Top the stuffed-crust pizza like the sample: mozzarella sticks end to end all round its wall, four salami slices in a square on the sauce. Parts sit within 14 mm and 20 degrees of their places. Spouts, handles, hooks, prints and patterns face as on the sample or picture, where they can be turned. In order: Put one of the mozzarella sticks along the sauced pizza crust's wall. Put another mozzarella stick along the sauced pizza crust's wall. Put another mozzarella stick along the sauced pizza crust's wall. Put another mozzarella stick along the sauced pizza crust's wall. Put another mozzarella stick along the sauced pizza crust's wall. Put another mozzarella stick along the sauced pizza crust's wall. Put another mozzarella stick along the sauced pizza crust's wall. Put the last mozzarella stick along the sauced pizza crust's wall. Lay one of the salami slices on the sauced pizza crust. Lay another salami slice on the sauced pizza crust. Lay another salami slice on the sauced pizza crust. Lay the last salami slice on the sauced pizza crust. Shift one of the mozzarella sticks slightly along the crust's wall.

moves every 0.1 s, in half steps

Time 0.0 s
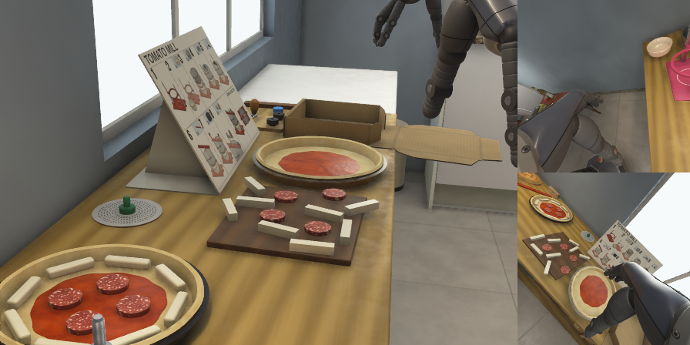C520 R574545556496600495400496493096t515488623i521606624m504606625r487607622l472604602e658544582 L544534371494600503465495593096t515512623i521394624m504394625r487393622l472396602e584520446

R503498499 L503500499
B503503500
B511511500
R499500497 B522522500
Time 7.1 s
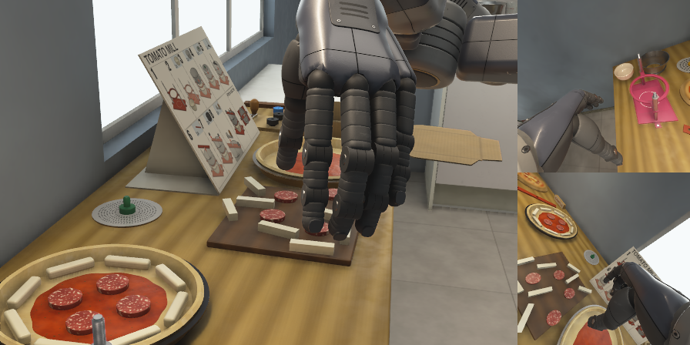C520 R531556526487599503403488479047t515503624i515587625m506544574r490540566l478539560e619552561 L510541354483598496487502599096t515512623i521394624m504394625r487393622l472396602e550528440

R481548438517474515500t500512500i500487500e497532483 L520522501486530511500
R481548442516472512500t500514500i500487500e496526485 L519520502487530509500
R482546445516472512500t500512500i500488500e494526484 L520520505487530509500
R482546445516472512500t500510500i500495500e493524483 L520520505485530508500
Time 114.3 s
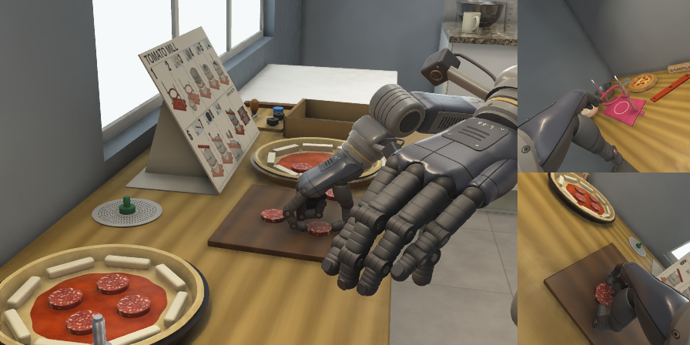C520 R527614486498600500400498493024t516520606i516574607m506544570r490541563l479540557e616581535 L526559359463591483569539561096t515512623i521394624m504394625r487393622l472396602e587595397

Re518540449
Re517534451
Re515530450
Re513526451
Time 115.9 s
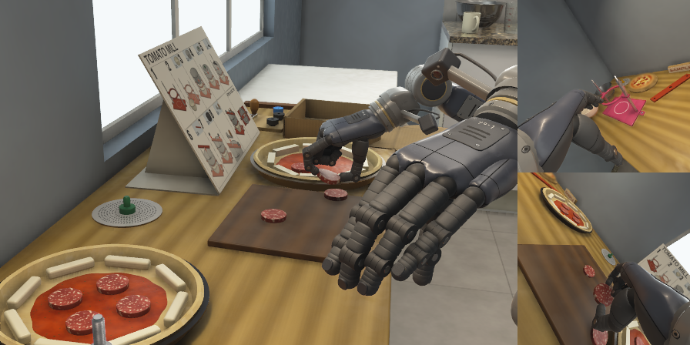C520 R533599512467594507407469478024t516520606i516574607m506544570r490541563l479540557e638597516 L526559359463591483569539561096t515512623i521394624m504394625r487393622l472396602e587595397

R523502600510482516500
R520500601508482502500
R519500603506482487500
R517502599502482477500e469466587
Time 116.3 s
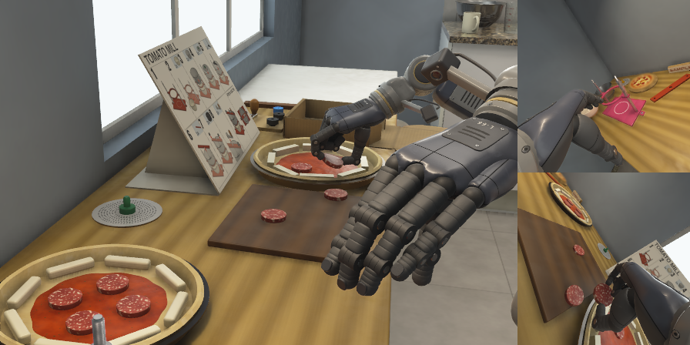C520 R537599534468594507411472464024t516520606i516574607m506544570r490541563l479540557e640596520 L526559359463591483569539561096t515512623i521394624m504394625r487393622l472396602e587595397

R516506592499484470500
R514510587496486467500
R512516581494488466500
R511524574494490471500
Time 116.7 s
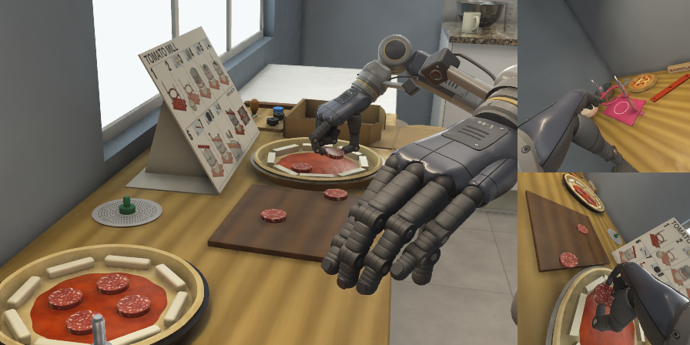C520 R540603553491600501411492456024t516520606i516574607m506544570r490541563l479540557e632586539 L526559359463591483569539561096t515512623i521394624m504394625r487393622l472396602e587595397

R512528559497492479500
R508524539498494486500
R505512518
hold
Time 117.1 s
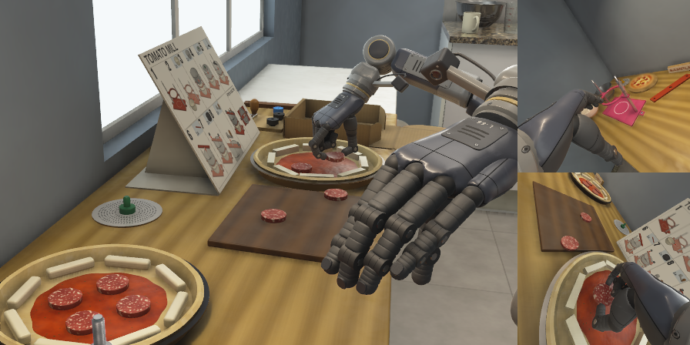C520 R541607560500600499412500452024t516520606i516574607m506544570r490541563l479540557e628580544 L526559359463591483569539561096t515512623i521394624m504394625r487393622l472396602e587595397

hold
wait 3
R501500498
hold
hold
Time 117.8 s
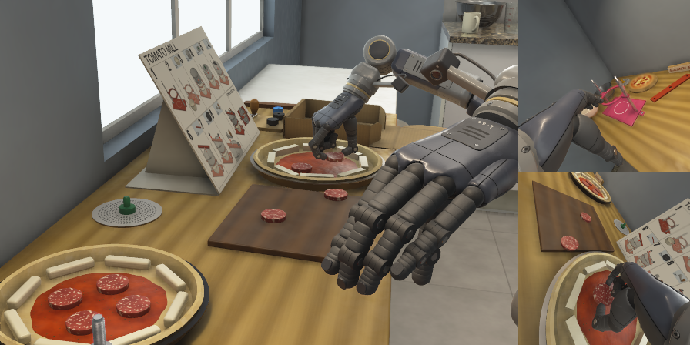C520 R541607560500600500412499453024t516520606i516574607m506544570r490541563l479540557e628580544 L526559359463591483569539561096t515512623i521394624m504394625r487393622l472396602e587595397

R501516498
R501534498
R503534499
R503522499
